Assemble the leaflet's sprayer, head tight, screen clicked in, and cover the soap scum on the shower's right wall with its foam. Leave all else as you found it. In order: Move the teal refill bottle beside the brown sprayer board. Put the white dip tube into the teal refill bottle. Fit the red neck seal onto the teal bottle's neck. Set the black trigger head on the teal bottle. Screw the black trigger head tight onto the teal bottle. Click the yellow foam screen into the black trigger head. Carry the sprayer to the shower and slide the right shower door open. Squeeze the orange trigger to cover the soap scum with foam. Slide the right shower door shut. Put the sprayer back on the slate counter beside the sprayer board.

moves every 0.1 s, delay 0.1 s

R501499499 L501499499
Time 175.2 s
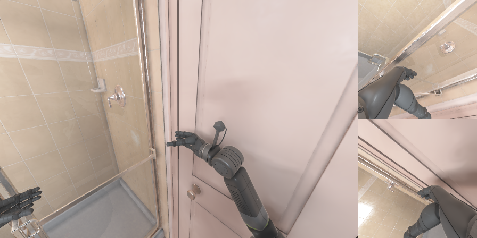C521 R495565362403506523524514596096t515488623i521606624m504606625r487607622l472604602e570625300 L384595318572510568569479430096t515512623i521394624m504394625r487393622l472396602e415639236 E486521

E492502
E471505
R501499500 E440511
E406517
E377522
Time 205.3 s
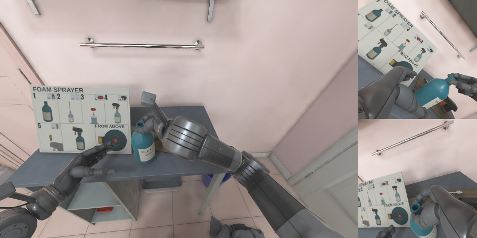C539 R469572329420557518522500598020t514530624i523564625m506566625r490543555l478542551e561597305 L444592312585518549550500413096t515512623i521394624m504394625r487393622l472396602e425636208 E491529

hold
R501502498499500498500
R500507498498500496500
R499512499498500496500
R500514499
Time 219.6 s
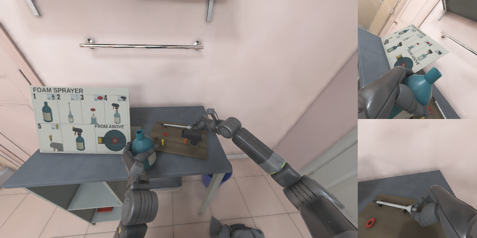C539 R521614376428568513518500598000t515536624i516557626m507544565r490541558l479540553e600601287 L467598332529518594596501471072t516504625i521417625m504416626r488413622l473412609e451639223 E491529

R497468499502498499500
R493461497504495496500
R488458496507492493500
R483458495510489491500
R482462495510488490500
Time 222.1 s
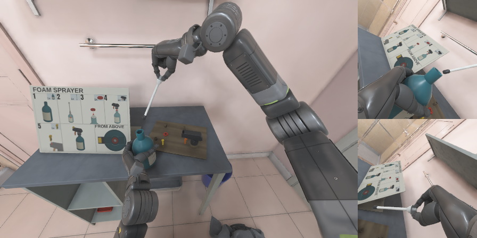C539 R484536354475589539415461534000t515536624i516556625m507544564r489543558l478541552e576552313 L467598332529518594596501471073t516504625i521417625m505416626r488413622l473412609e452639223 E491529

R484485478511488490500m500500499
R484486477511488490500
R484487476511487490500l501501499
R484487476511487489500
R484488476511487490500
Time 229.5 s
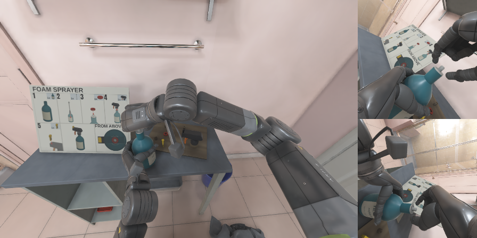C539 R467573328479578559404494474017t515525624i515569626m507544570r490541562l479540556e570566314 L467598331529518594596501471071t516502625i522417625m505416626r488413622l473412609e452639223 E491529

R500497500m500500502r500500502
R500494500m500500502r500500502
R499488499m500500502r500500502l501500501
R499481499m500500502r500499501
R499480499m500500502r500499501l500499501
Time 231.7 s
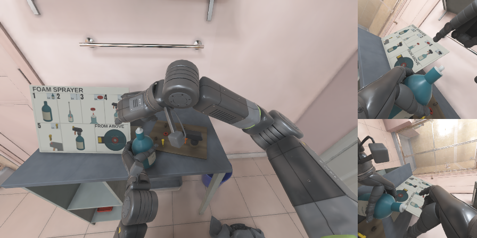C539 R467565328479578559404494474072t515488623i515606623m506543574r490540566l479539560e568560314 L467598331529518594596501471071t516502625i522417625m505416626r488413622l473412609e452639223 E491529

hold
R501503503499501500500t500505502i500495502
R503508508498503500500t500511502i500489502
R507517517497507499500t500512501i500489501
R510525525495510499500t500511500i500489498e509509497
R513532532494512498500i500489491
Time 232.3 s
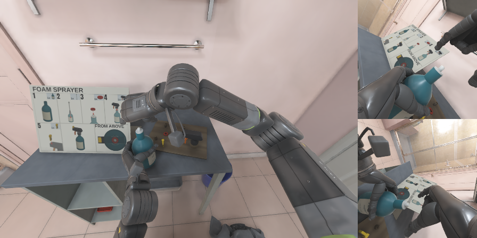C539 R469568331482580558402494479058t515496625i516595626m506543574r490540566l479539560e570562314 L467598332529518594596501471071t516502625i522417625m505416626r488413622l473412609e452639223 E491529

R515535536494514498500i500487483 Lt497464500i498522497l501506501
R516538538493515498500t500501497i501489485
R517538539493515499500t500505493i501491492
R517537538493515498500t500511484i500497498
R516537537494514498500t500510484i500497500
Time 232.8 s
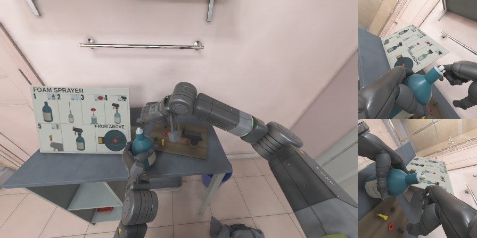C539 R477587350498587550400496504038t516506622i516576608m506543574r490540566l479539560e573570313 L467598332529518594596502471071t516502625i521417625m505416626r488413622l474413609e452639223 E491529

R513538533495512499500t500509489
R510539527496509499500t499498502i500497499
R507538519497506499500t500502501i501495499m500500498r500500498l500500498
R504534512499503499500t501502498i500499500m500500501r500500501l500501500
R502526505t501502496i500502500m500500501r500500501l500500501
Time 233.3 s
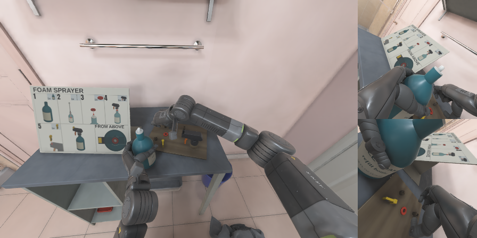C539 R484608366510591541403500523026t515516610i517571607m506543573r490540566l479539559e572578311 L467598332529518594596502471071t516502625i521417625m505416626r488413622l474413609e452639223 E491529

R500517502t500501498r500500501l500500501
R500508501t500503499i500501500
hold
hold
hold
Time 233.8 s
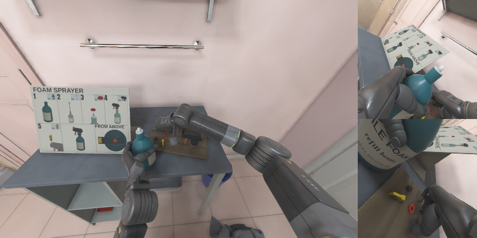C539 R485617368510591541403500524022t516521606i517572607m506543574r490540566l479539560e572582310 L467598332529518594596502471071t516502625i521417625m505416626r488413622l473413609e452639223 E491529

hold
R500499499
R500501499
R500503500
R500507501
R499511501
R499512501 Li499522497m500512498l500506501
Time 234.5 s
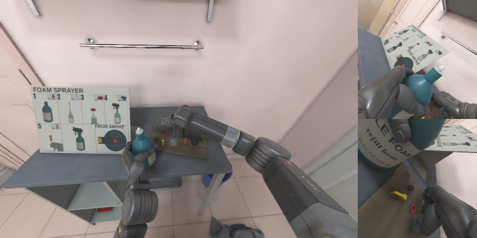C539 R485619368510591541403500524021t516522606i517572607m506543574r490540566l479539560e572583310 L467598332529518594596502471071t516502625i521417625m505416626r488413622l473413609e452639223 E491529

R500509501e501502500
R500505501
hold
hold
R501498498
R501497497i499501501
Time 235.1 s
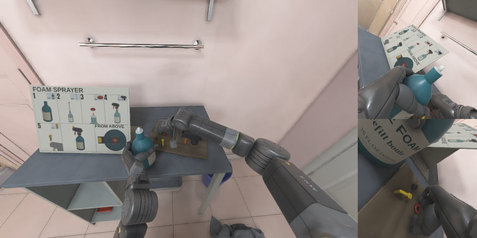C539 R485622368510591541403500524021t516522606i517572607m506543574r490540566l479539560e572584309 L467598332529518594596502471071t516502625i521417625m505416626r488413622l473413609e452639223 E491529

R501499497
R500501497
R500502498
R499502498500500500500i500499500
hold
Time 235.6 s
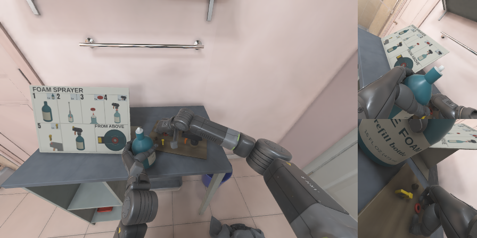C539 R485622368510591541403500524021t516522606i516573608m506543574r490540566l479539560e573584309 L467598332529518594596502471071t516502625i521417625m505416626r488413622l473413609e452639223 E491529

hold
Rt501504500i501495500
hold
hold
Rt500502500i500495500
Ri501495500
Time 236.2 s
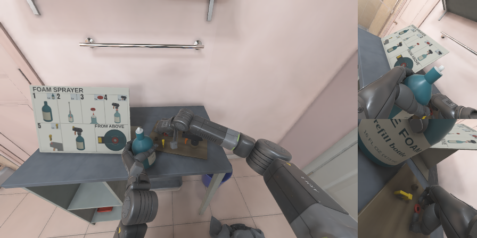C539 R485622368510591541403499524016t517526606i517570607m506543574r490540566l479539560e573585309 L467598332529518594596502471071t516502625i521417625m505416626r488413622l473413609e452639223 E491529

Rt500502500
Rt500502500i500495500
Rt500503500i500495500
hold
Rt501503500i501495500
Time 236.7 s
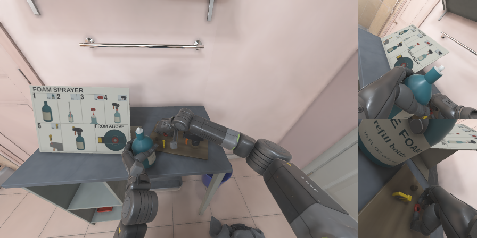C539 R485622368510591541403499524011t517529606i517566608m506543574r490540566l479539560e573585309 L467598332529518594596502471071t516502625i521417625m505416626r488413622l473413609e452639223 E491529

Rt500499500i500499500
Rt501501499i501496499m500500498r500500497l500500498
Ri501496498m500500497l501500497
Rt500503499i501495499m500500497r500500497
Rm500500497r500500497l501501497
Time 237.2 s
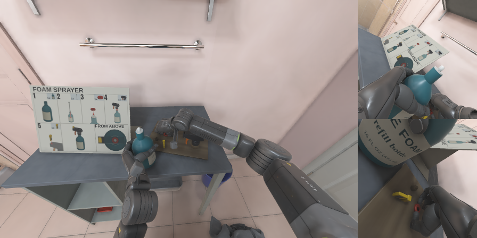C539 R485622368510591541403499524010t518529606i518565607m506543572r490540564l479539557e573584309 L467598332529518594596502471071t516502625i521417625m505416626r488413622l473413609e452639223 E491529

Rm500500497r500500497
Rm500500497r500500497l500500498
Rm500500497r500500497l500500498
hold
R501499499t501504499m500500497r500501498l500501498
R501494499
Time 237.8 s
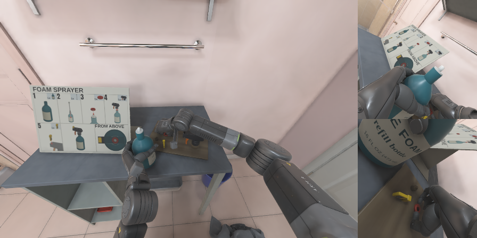C539 R485622367510591541403499524010t517529606i518565608m506544567r490540559l479540553e573584309 L467598332529518594596502471071t516502625i521417625m505416626r488413622l473413609e452639223 E491529

R500484499
R498472498t500503499i500497499m500501500r499502500
R496465494500499500500m500501501r500501501l500500501
R493460487500498500500m500500502l500500502
R489459478500496500500m500500502r500500502
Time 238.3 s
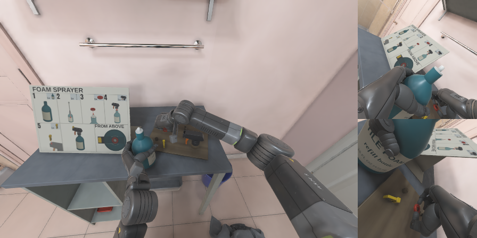C539 R484610366509591541403500523011t518529607i517564608m506544565r490542559l478541553e573580310 L467598332529518594596502471071t516502625i521417625m505416626r488413622l473413609e452639223 E491529

R486458470500494500500m500500502
R484458466500493499500e495478505 Lt496464500l500506501
R484458465500493499500e493477505
R484459465500493500500e491478505
R484459465500492500500
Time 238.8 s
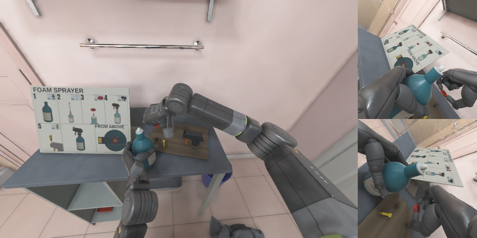C539 R477589351505590542401500512011t518529607i517564608m506544568r490542560l478541554e570570313 L467598332529518594596502471071t516502625i521417625m505416626r488413622l473413609e452639223 E491529

R483458465500492500500
R483458465500493500500
R484464466500493500500
R487475471500494499500
R491489479500496499500
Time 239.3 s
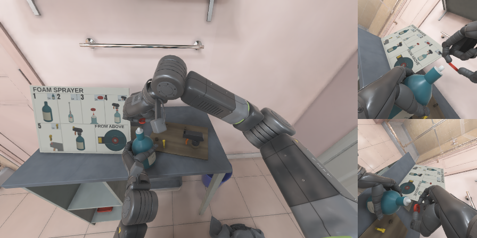C539 R469569333500590543400500499011t518529607i517564608m506544568r490542560l478541554e563559315 L467598332529518594596502471071t516502625i521417625m505416626r488413622l473413609e452639223 E491529

R495502489500498500500
R498507497
R500505500
hold
hold
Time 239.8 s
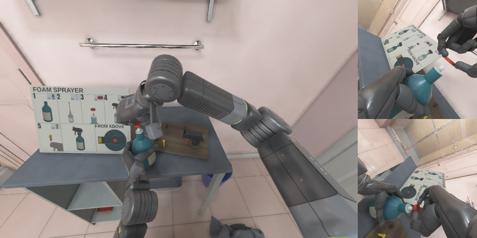C539 R467570329499590543400500496011t518529607i517564608m506544568r490542560l478541554e561558315 L467598332529518594596502471071t516502625i521417625m505416626r488413622l473413609e452639223 E491529

hold
R499502500499500500500
R499504500499500501500
R499507501499500501500
R499508501499500501500
R499509501499500501500
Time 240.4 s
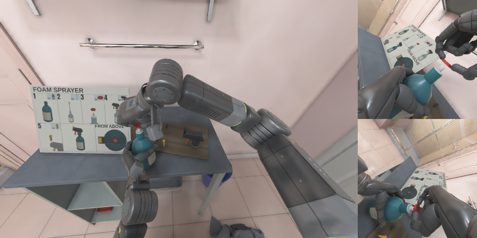C539 R466572329498591542400499496011t518529607i517564608m506544568r490542560l478541554e561560315 L467598332529518594596502471071t516502625i521417625m505416626r488413622l473413609e452639223 E491529

R499508500
R500507499
R500506499
R500506499
R500504499
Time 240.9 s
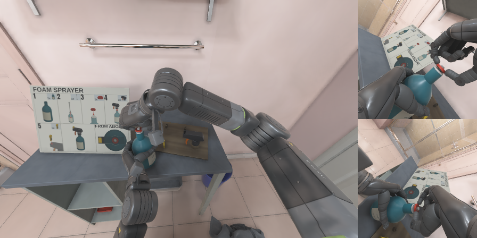C539 R466576330497591541400498496011t518529607i518564608m506544568r490542560l478541554e562563315 L467598332529518594596502471071t516502625i521417625m505416626r488413622l473413609e452639223 E491529

R500502500
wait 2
Rt500502499i500498499
Rt500501500i500499500
Rt500499500i500501500
Rt500498500
Rt500497500i500502500
Rt500497500i500503500
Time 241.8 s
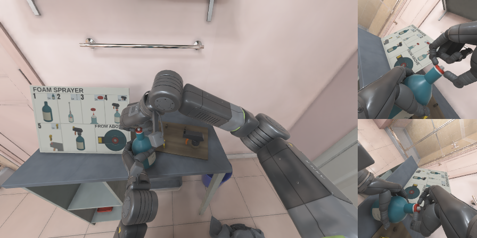C539 R466577330497591541400498496012t517527606i517565608m506544568r490542560l478541554e562564315 L467598332529518594596502471071t516502625i521417625m505416626r488413622l473413609e452639223 E491529

Rt499495500i499506500m500500501r500500501l500500501
R499499499t499492501i499509500m500499504r500500502l500500502
Rt499494500m500499505
Rm500500504r500500502l500500502
R500499499r500500502
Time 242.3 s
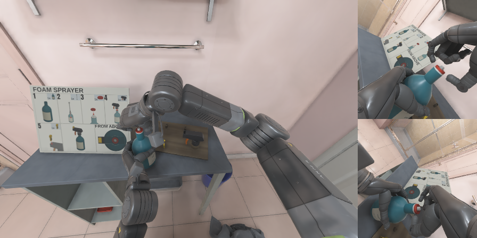C539 R466577330497591541400498496025t516519607i516575608m506543572r490542562l478541556e562564315 L467598332529518594596502471071t516502625i521417625m505416626r488413622l473413609e452639223 E491529

Rm500500501r500500502l500500502
Rm500500501
R500495499r500499501
R500491499r500499501l501499501
R500484499
R500480499r500499501
R499481500
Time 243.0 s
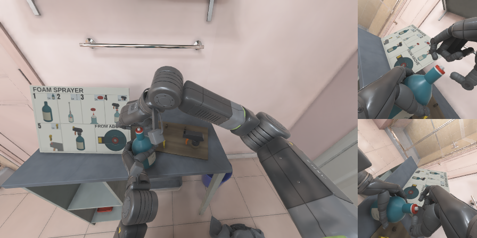C539 R466574329497591541400499496026t516518606i516576608m506544574r490541565l478540559e562562315 L467598332529518594596502471071t516502625i521417625m505416626r488413622l473413609e452639223 E491529

R499487499l500499501
R500493499
hold
R500499500
hold
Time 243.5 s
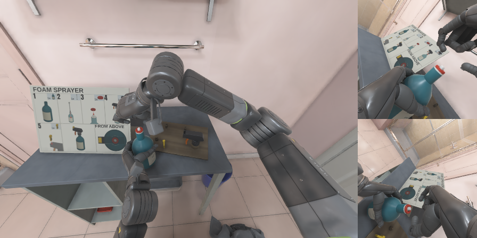C539 R466569329497591541400498496026t516518606i516576608m506544574r490540566l478539560e561558315 L467598332529518594596502471071t516502625i521417625m505416626r488413622l473413609e452639223 E491529

hold
Rt501498504i500503505m500500504r500500501
Rt502491513i500512514m499503521r500499514l501499504
Rt502481516i502523515m498525542r498511539l501500525
Rt498476512i504524509m498548543r497546552l497524545
Rt498481504i505514502m499556526r497561538l493555539
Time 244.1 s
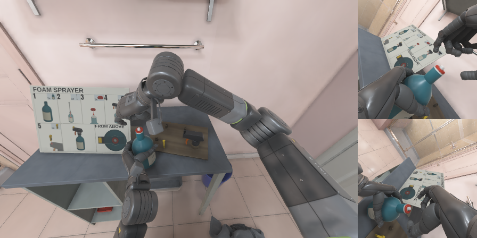C539 R466569330497591541400498496058t518504622i517596624m504557610r489544597l480536578e561558315 L467598332529518594596502471071t516502625i521417625m505416626r488413622l473413609e452639223 E491529

Rt498489500i503505500m500532508r500547514l493558516
Rt499495499i501501500m500518500r501525500l496536497
Rr500511498l500514495
Rt500505502i500498501m500497500r500500499l501490503
R503500500498502502500t500510501i500492501m500488500r500491499
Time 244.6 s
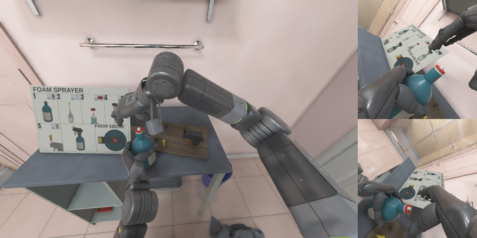C539 R466569330497591541400498496096t515488623i521605624m504605625r488605622l473598606e561559315 L467598332529518594596502471071t516502625i521417625m505416626r488413622l473413609e452639223 E491529

R507501502496505504500t500512501i500489501m500488500r500489500l500492503
R514502504494508507500t500511500i500488500m500489500r500489500l500493501
R518502505493511509500i500489500m500488500r500488500l500495500e524511497
R521503507491513510500i500489500m500488500r500488500
R521503507490514510500t499503498i500489500m500489500r500488500l500497500
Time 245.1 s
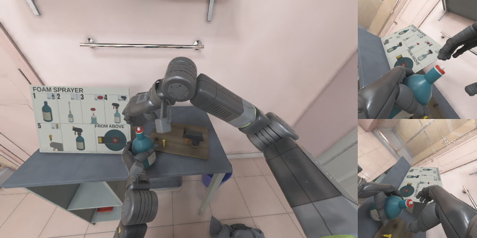C539 R472570331492594533401488510067t516504625i521588626m504585626r488586622l473583609e567562315 L467598332529518594596502471071t516502625i521417625m505416626r488413622l473413609e452639223 E491529

R521504507490513510500t500508500i500490500m500495500r500495500l500496500
R520504506491513510500t500512500i500495500m500497500r500496500
R521504506491513511500t500503500i500499500m500498500
R521504506491513511500t500505499i500496499m500497499
R521504506491513510500t500503500i500499500m500499500
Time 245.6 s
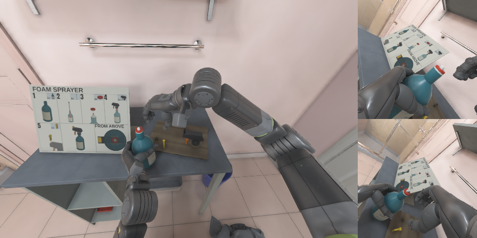C539 R483572334480596520410474536049t515513624i521577626m504576625r488577622l473579609e580570311 L467597332529518594596502471071t516502625i521417625m505416626r488413622l473413609e452639223 E491529

R521504506490514510500i500498500
R521504506490514510500t500507500i500497500m500499500
R521504506491513510500t500501500i500501500m500501500
R520504506491513510500m500501500
R520505506491513510500
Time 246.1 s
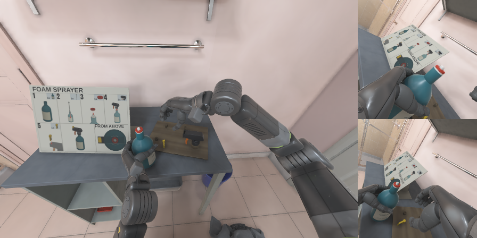C539 R493574337466593510428467561042t515519624i521575625m504576625r488577622l473579609e592578304 L467597332529518594596502471071t516502625i521417625m505416626r488413622l473413609e452639223 E491529

R521504506491513511500
R521504505491513511500
R521505505491513510500
R520505505491513510500
R520504506491513510500
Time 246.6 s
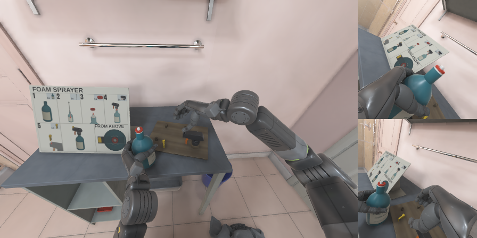C539 R504577341450586505452467581044t515517624i521576625m504576625r488577622l473579609e602584295 L467597332529518594596502471071t516502625i521417625m505416626r488413622l473413609e451639223 E491529

R520504506491513510500e518504482
R520505505490513510500
R520505505490513511500
R520505505491513510500
R520505505491513510500
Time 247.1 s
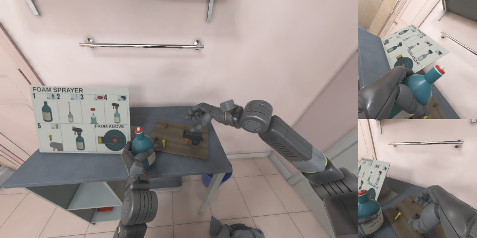C539 R514580344435576504478476595044t515517624i521576625m504576625r488577622l473579609e611587286 L467598332529518594596502471071t516502625i521417625m505416626r488413622l473413609e451639223 E491529

R520505505491513510500
R520505505491513510500
R520506505491513510500
R519508505491513510500
R513515504491512509500
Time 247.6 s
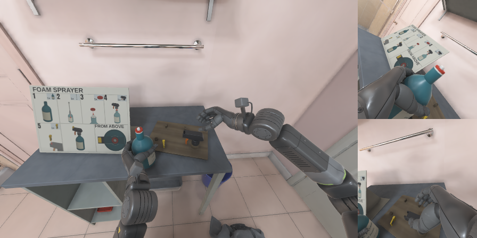C539 R525582347424564510505490599044t515517624i521576625m504576625r488577622l473579609e618588277 L467598332529518594596502471071t516502625i521417625m505416626r488413622l473413609e451639223 E491529

R507522504493510508500
R500521503496506505500
R497515502
R496507500
R498502500
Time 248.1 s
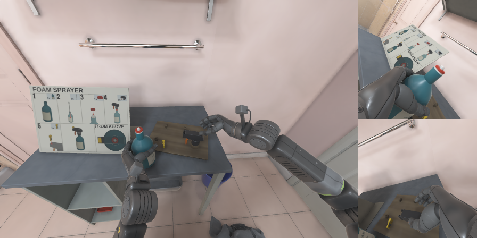C539 R527591349419557514517500599044t515517624i521576625m504576625r488577622l473579609e619593272 L467598332529518594596502471071t516502625i521417625m505416626r488413622l473413609e451639223 E491529

hold
hold
R498503500
R496507500
R494511500
R493514500
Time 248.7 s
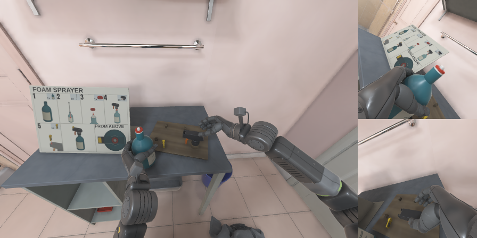C539 R526593349419558514517500599044t515517624i521576625m504576625r488577622l473579609e618594271 L467598332529518594596502471071t516502625i521417625m505416626r488413622l473413609e451639223 E491529

R493516499
R494515500
R494512500
R495509500
R497505499
